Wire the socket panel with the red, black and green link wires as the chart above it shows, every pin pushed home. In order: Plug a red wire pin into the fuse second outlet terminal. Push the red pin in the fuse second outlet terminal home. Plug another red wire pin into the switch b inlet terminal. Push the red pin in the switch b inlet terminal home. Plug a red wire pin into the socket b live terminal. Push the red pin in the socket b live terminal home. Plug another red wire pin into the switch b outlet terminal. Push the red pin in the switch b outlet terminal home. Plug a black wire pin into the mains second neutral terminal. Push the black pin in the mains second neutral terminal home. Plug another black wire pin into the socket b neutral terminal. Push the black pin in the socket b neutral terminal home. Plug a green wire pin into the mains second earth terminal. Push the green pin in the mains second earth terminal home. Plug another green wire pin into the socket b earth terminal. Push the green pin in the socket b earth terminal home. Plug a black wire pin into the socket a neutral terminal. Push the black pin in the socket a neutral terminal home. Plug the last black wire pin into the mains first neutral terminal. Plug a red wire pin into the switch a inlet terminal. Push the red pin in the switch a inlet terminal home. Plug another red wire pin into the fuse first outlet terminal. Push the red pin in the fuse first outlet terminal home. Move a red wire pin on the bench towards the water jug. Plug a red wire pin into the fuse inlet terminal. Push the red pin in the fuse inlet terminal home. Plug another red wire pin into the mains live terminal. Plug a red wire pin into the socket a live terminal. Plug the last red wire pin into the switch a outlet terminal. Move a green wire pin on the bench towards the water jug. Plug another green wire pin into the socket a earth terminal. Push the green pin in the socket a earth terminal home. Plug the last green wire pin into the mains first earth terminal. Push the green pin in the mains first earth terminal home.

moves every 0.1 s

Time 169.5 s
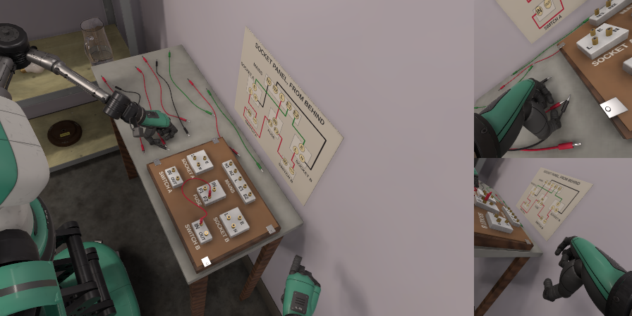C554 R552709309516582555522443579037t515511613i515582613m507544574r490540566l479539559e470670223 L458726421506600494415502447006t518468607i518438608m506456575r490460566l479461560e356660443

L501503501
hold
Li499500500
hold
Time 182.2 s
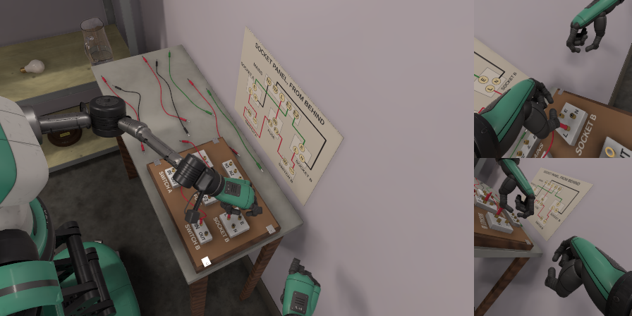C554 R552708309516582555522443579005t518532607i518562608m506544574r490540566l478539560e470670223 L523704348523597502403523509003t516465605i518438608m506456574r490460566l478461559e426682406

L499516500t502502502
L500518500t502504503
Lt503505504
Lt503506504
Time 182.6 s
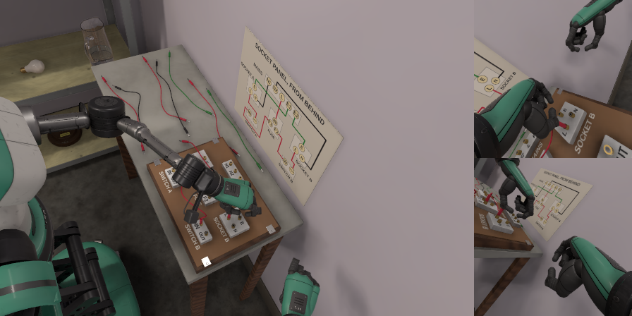C554 R551708309516582555522443579005t518532607i518562608m506544574r490540566l478539560e470670223 L522705348522598502403522510001t516464604i518438608m506456574r490460566l478461559e426682405

Lt504507504
Lt504508504
Lt505509505
hold
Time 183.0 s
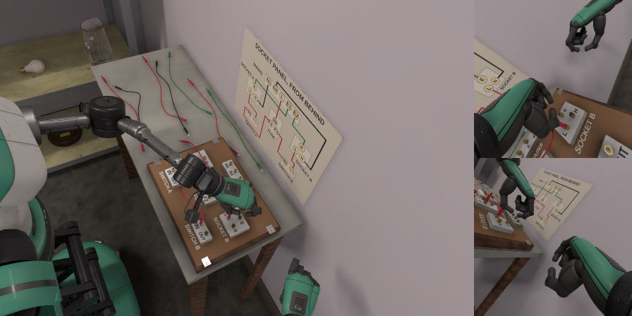C554 R552708309516582555522443579005t518532607i518562608m506544574r490540566l478539560e470670223 L523704348522598502403521510002t516464605i518438608m506456574r490460566l478461559e426682405

Lt505510505
Lt506510505
Lt506511504
Lt506511504
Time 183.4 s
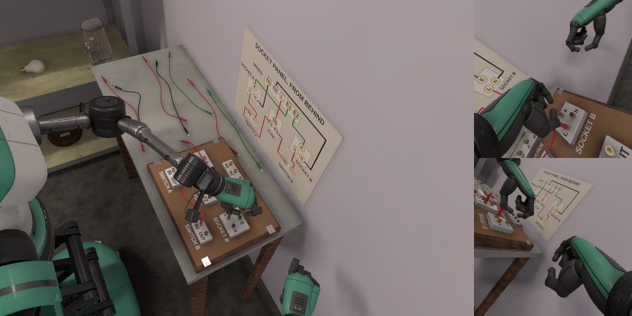C554 R552708309516582555522443579005t518532607i518562608m506544574r490540566l478539560e470670223 L523704348521598502403521510003t517465606i518438608m506456574r490460566l478461559e427682405

L500517499t506516504i499496500
L500515499t506523503i499490500
R501499501 L499511499t505530502i498486500
R498495505499501501500 L498506499t504537504i498485505
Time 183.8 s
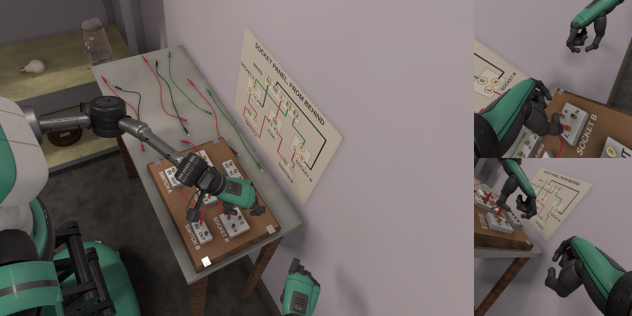C554 R552708309516582555522443579005t518532607i518562608m506544574r490540566l478539560e470670223 L523703348521598502403521510022t519479608i516427608m506456574r490460566l478461559e427681405

R493489512498503502500 L497498500t503534503i498489505
R486482521496505503500 L496489503500499499500t501529501
R480474528494506504500 L493479507e498490508
R475466534493507504500 L487471514500499499500t497521498e496486513
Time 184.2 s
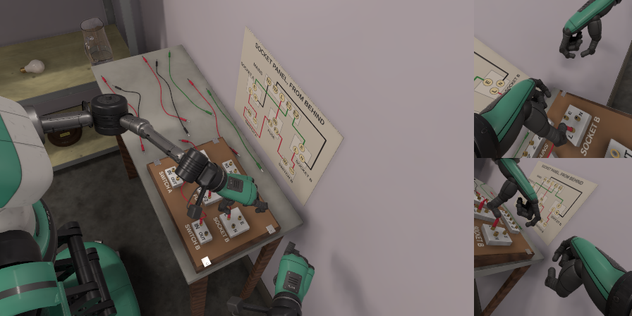C554 R546701317515587548531450581005t518532607i518562608m506543574r490540566l478539560e469668221 L523698350521598502403521509051t521504612i515418613m506456574r490460566l478461559e427680406

R471465538493509505500 L482466522500499500500t495513498
R471470541493509505500e508484507 L480475531500498502500t495489501
R474479542492509506500 L480485538500498504500t496485500
R474486543492510506500 L477493544500498504500t499486500
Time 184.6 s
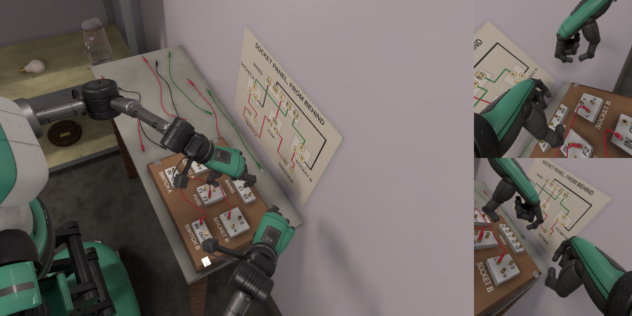C554 R534689334514592536544462581005t518532607i518562608m506543574r490540566l478539560e472662225 L513688363518598502402518506041t515494613i515418613m506456574r490460566l478461559e421675415

R471492545492510506500 L473499547500498503500
R468496547493509505500 L472501549500498503500t500497500
R468498547493509505500 L472500549499498504500
R469500547493510505500e523482542 L472500549499498504500e465500528
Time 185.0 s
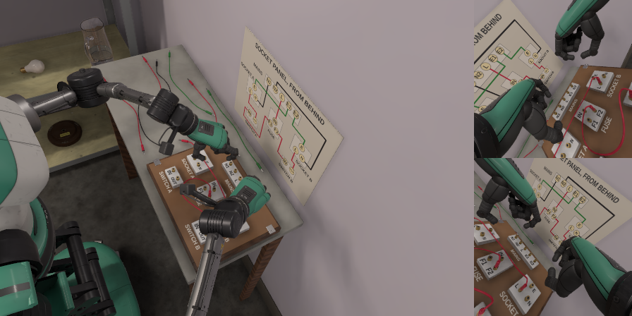C554 R520688352512597523557474578005t518532607i518562608m506543574r490540566l478539560e480657237 L501688383514599501401514503037t515489612i515418613m506456574r490460566l478461559e409678428

R469500548493510506500e521479548 L473500548500498504500
R468500548493509506500e518479553 L473501548500498503500
R468500547492509505500 L472500549500498503500
R468501547492509505500 L472501549500497504500
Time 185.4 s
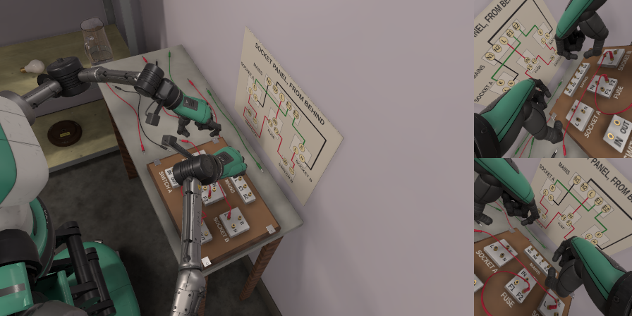C554 R506688371507599511568488572005t518532607i518562608m506543574r490540566l478539560e488648259 L488688403511599501401511500037t515489612i515418613m506456574r490460566l478461559e392678437

R469500546493508505500 L473500548500497504500
R472501541494508505500e499486556 L473501548499498503500
R477502534495507504500e495488548 L472501548499498503500
R484503524496505503500 L472501548500498503500
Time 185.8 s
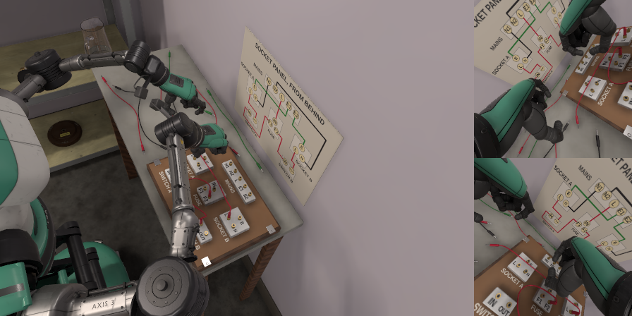C554 R496689386502600502576497565005t518532607i518562608m506543574r490540566l478539560e487643283 L478689420507600501400507497037t515489612i515418613m506456574r490460566l478461559e376677442

R490503514497503502500 L473501548500498503500
R495502505 L473502548500498504500
L474501547500498504500
L476501543500498503500
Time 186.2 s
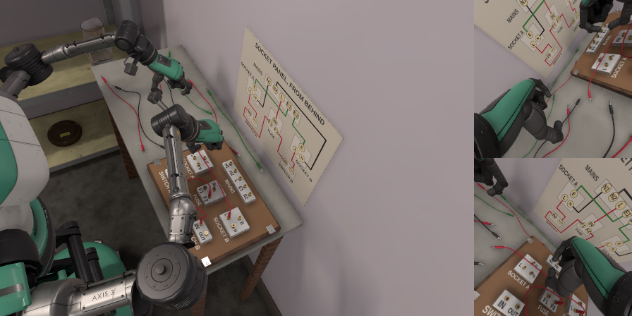C554 R493690389500600500578500563005t518532607i518562608m506543574r490540566l478539560e486642288 L464689442502600500400502494037t515489612i515418613m506456574r490460566l478461559e363675443

R501500500 L479501536499498502500e479492501
L485501526
L491500516500499501500
L496500507
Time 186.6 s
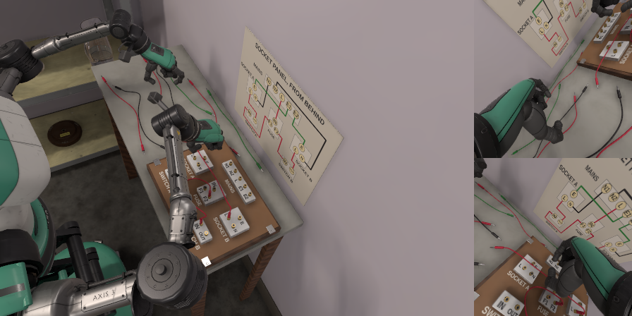C554 R493690389500600500577500563005t518532607i518562608m506543574r490540566l478539560e486643288 L458689452500600500400500492037t515489612i515418613m506456574r490460566l478461559e357673443

hold
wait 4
L500500499
R501500500
hold
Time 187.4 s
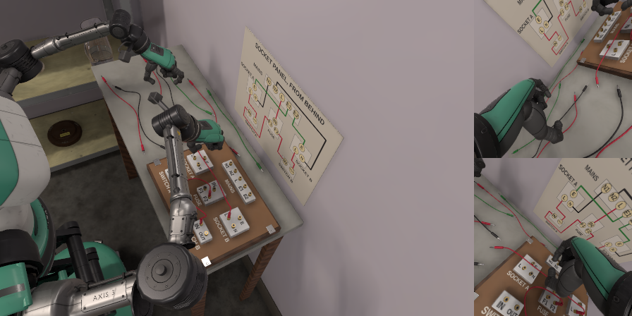C554 R493690389500600500577500563005t518532607i518562608m506543574r490540566l478539560e486643288 L458690452500600500400500492037t515489612i515418613m506456574r490460566l478461559e356673443

hold
hold
R496502505500498499500 L494499509
R492504512499496498500 L488499519
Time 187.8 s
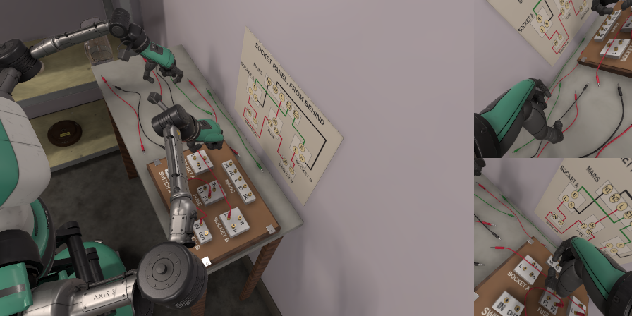C554 R493690390500600500577500564005t518532607i518562608m506543574r490540566l478539560e486643289 L457690453500600500400500492037t515489612i515418613m506456574r490460566l478461559e356673443

R486507522497493497500 L485500525
R482511530496490496500e492501531 L486500524500501500500
R479518535496487494500e489501536 L491500515
R479524536495485493500
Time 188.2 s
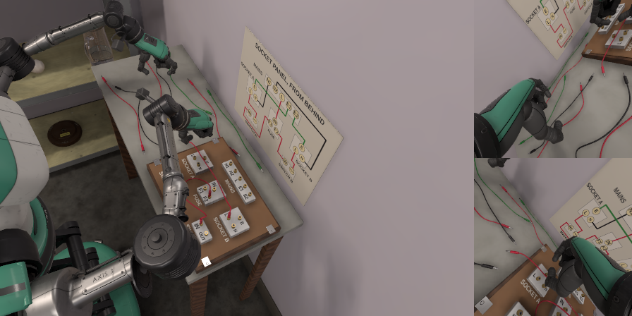C554 R485696403508600494565499576005t518532607i518562608m506543574r490540566l478539560e483643300 L451690462500600500400500493037t515489612i515418613m506456574r490460566l478461559e352671443

R481533532495485493500
R484537528495485494500
R486540522496486494500
R489538517497488495500
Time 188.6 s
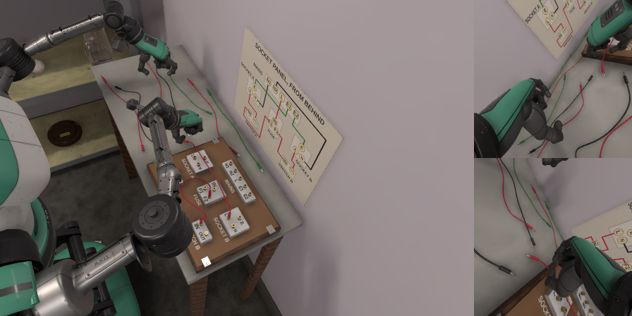C554 R479712413518598490548500588005t518532607i518562608m506543574r490540566l478539560e478650313 L452690462500600500400500493037t515489612i515418613m506456574r490460566l478461559e352672443

R493531511498492496500e494512513
R496522507499495498500
R498512503
R499508500
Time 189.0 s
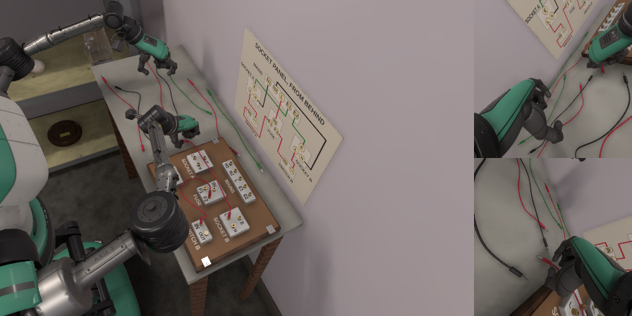C554 R477720416522597490542500591005t518532607i518562608m506543574r490540566l478539560e476654317 L452690462500600500400500493037t515489612i515418613m506456574r490460566l478461559e352671443

hold
R500500500500500499500
hold
hold
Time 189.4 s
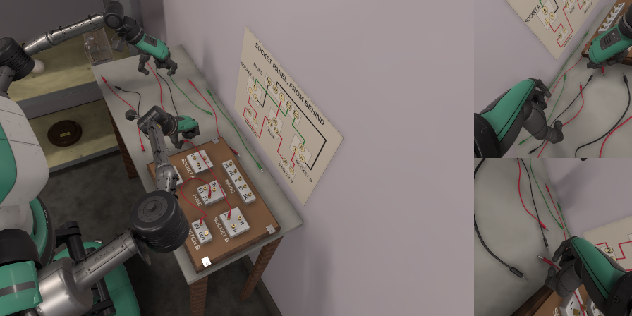C554 R477720416522597490542500591005t518532607i518562608m506543574r490540566l478539560e476655317 L452690462500600500400500493037t515489612i515418613m506456574r490460566l478461559e352671443

hold
R501501501
R503503503e500508503
R504506504e500512503
R504507504499500500500e499513504
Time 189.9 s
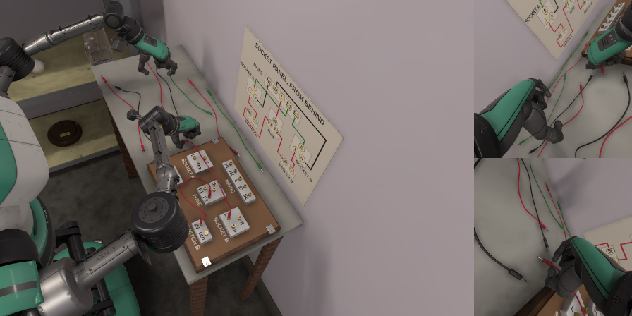C554 R478722417522597489542500591005t518532607i518562608m506543574r490540566l478539560e476657318 L452690462500600500400500493037t515489612i515418613m506456574r490460566l478461559e352671443

R503506504e499512503
R501506503e500512502
R501505501e501510501
R501503501e500508501
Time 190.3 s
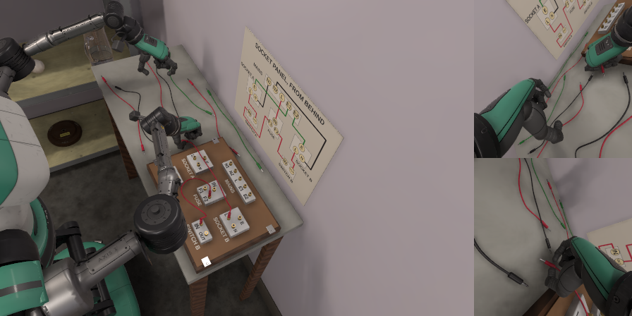C554 R479724419523597489542501591005t518532607i518562608m506543574r490540566l478539560e476662319 L452690462500600500400500493037t515489612i515418613m506456574r490460566l478461559e352672443

Re500505500
hold
hold
hold
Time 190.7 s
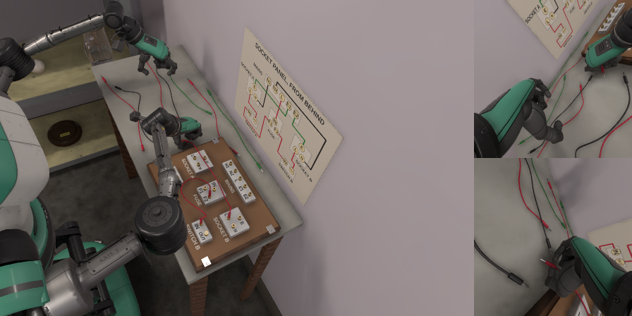C554 R479725419523597489542501591005t518532607i518562608m506543574r490540566l478539560e476663319 L452690462500600500400500493037t515489612i515418613m506456574r490460566l478461559e352671443

Rt500503500i500497500
Rt500505500i500495500
Ri500495500
Ri501495500
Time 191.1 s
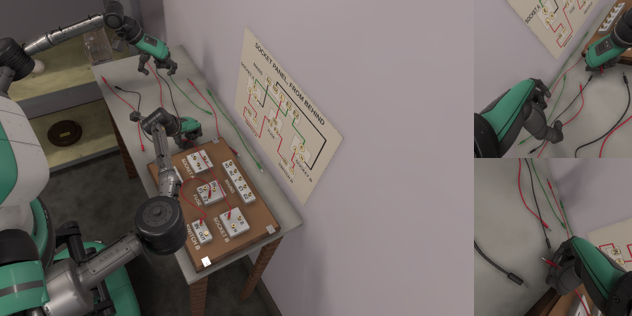C554 R479725419523597489542501591000t518536607i518557608m506543574r490540566l478539560e476663319 L452690462500600500400500493037t515489612i515418613m506456574r490460566l478461559e352671443

Ri501495500
Rt500498499i500498499
Rt500501497i500497497m500500498r500500498l501500498
Rt501505496i501496496m500500497r500500497
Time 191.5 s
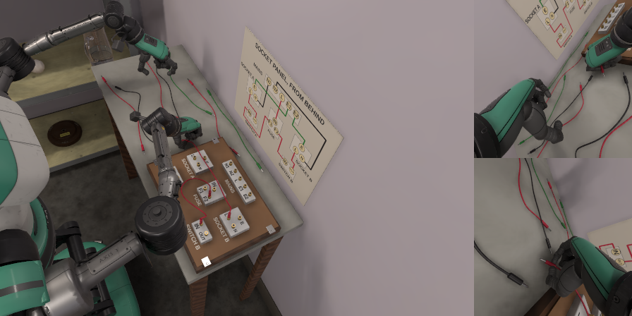C554 R479725419523597489542501591000t517535606i519555607m506544573r490540565l479539559e476663319 L452690462500600500400500493037t515489612i515418613m506456574r490460566l478461559e352671443

Rm500500497l501500497
Rt501506498i501495498m500500497r500500497
Rm500500497r500500497l501500497
Rm500500497r500500497
